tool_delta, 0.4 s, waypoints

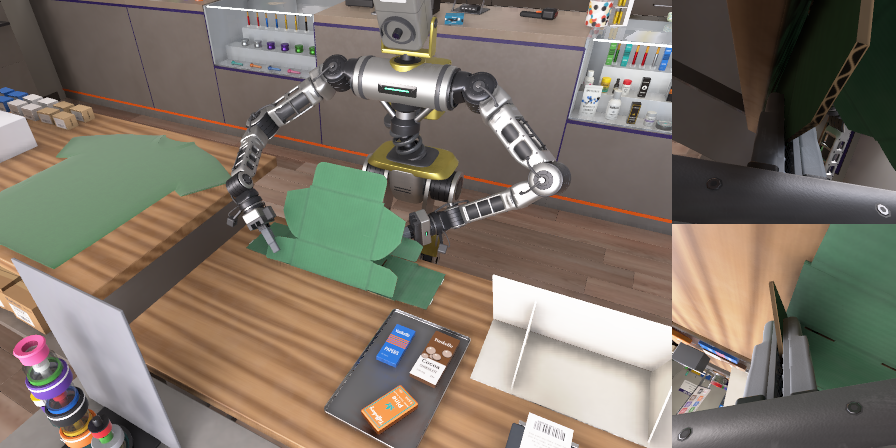R -209 850 1079, 47 72 -52, 13 52 84, 2. L 118 872 1129, -96 20 -21, -14 -96 -24, 3. Base. Camera 892, -3 58 81, 100 4 0

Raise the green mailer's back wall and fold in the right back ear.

R504495501482488562498 L500500500500500499497 B500500500
